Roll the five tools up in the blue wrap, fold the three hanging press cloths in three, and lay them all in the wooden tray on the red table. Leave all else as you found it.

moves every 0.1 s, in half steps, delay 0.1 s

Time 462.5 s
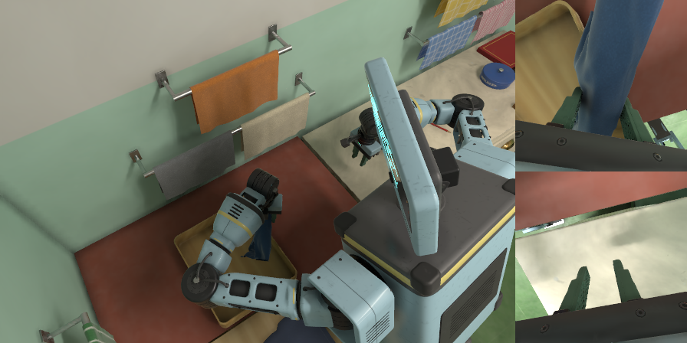C556 R588785452499600500447500585034e665730460 L497772383500600500600500498050e462729312

L448502460500466500500
L448502460500466500497
L448504460500468500500
L453506464500470500500
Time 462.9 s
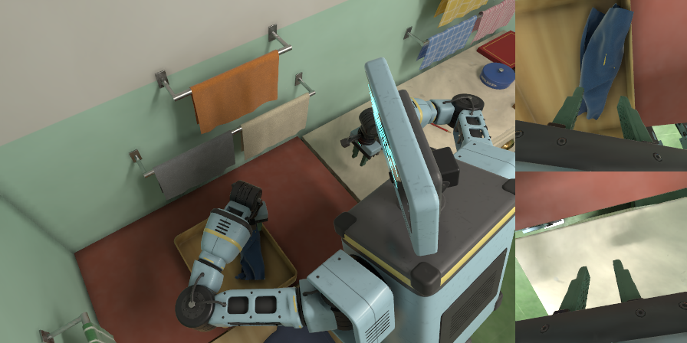C556 R588785452499600500447499585034e665730460 L485773374500600500597500524046e461727299

L470504479500482500497
hold
L500500500498500502497
Le498492502
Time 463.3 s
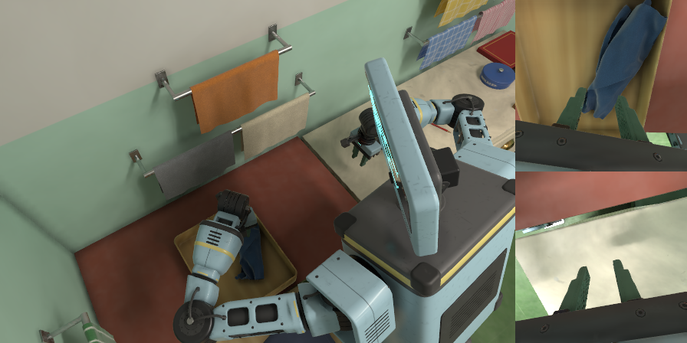C556 R588785452499600500447499585034e665730460 L480773370500600500594500535040e461726295

L500500500500500500497
hold
L500500500500500500497
hold
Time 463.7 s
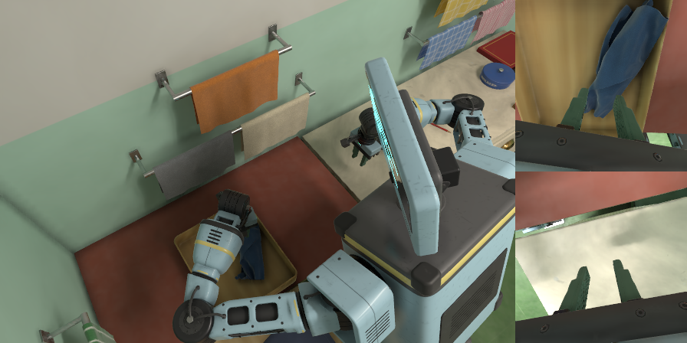C556 R588785452499600500447499585034e665730460 L480773370500600500594500535037e461725295

L500500500500500500497
hold
L500500500500500500497
hold
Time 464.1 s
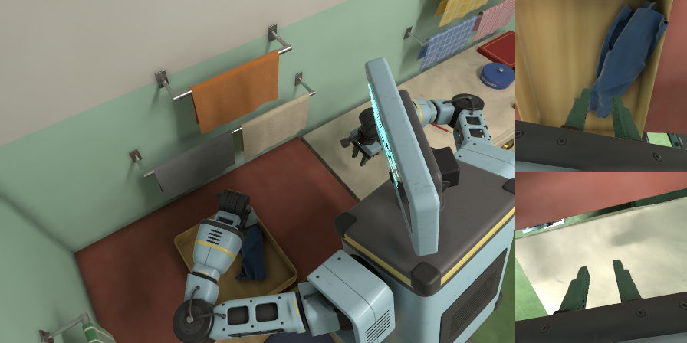C556 R588785452499600500447500585034e665730460 L480773370499600500594501535031e461725295

L500500500500500500497
hold
L500500500500500500497
L500500502502500500505
